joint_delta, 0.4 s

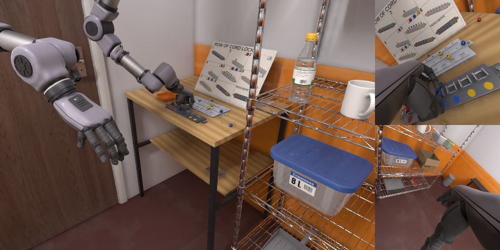R joints -58 0 137 0 -42 0, 167 -271 969, 0 0 -100, 100 0 0, 96, tips 15 -12 123, 26 105 124, 5 106 125, -16 106 122, -40 102 103. L joints -41 -4 94 -52 -49 100, 147 333 816, 1 0 -100, -37 -93 -1, 3, tips 15 -33 108, 22 -58 110, 5 -45 66, -12 -41 59, -27 -39 54. Torso joints 638. Base. Camera 524 -649 1273, -31 83 -45, 94 34 -1

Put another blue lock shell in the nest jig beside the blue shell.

Rt500500500i500500500r500500500 L500500500500500500504t500502500i500496500m500500506r500501506l500501504 B500500500
